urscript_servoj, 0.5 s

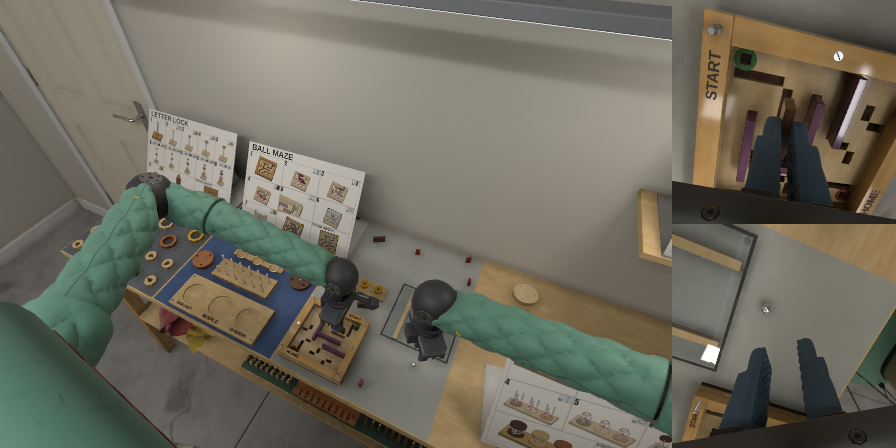R joints 95 51 -111 130 -100 75 -45, 569 -177 142, 0 0 -100, -82 -57 0, 22. L joints 79 36 -102 120 77 -80 -3, 576 47 62, -7 2 -100, -100 -1 7, 7. Torso joints 776. Base. Camera 148 -209 989, 59 34 -73, 47 -88 -4
servoj([1.6553, 0.8897, -1.9428, 2.2718, -1.7435, 1.3030, -0.7850]) # right
rq_move(205) # right
servoj([1.3791, 0.6267, -1.7772, 2.0983, 1.3362, -1.3994, -0.0565]) # left
rq_move(239) # left
set_torso([0.776])
set_base([0.000, 0.000, 0.0000])

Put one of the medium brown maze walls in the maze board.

servoj([1.3594, 0.6296, -1.7988, 2.0843, 1.3117, -1.3654, -0.0664]) # left
rq_move(255) # left
set_base([0.000, 0.000, -0.0003])
